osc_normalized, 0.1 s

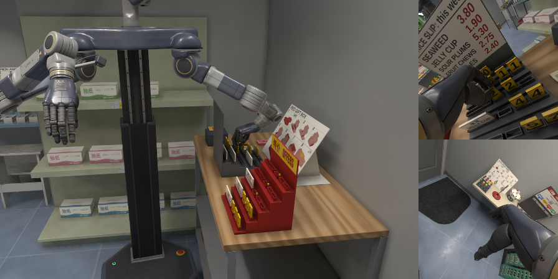R 532 -191 415, 0 0 -100, 100 0 0, 96, tips 15 -12 123, 21 106 124, 4 106 125, -13 107 122, -28 104 102. L -8 477 102, -3 -29 -96, 11 95 -29, 1, tips 15 -39 124, 24 -54 125, 6 -55 125, -10 -40 61, -21 -40 55. Base. Camera 1415 -47 700, -91 24 -35, 25 97 1

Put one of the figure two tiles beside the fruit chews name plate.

[0.000, 0.000, 0.000, 0.000, 0.000, 0.000, -1.00, 0.000, 0.000, 0.000, 0.000, 0.000, 0.000, 0.000, 0.000, 0.000, 0.000, 0.000, 0.000, 0.000, 0.000, 0.000, 0.040, -0.009, 0.076, -0.010, -0.010, -0.093, 1.00, 0.000, 0.000, 0.000, 0.000, 0.000, 0.000, 0.000, 0.000, 0.000, 0.000, 0.000, 0.000, 0.000, 0.000, 0.000, 0.000, 0.000, 0.000]
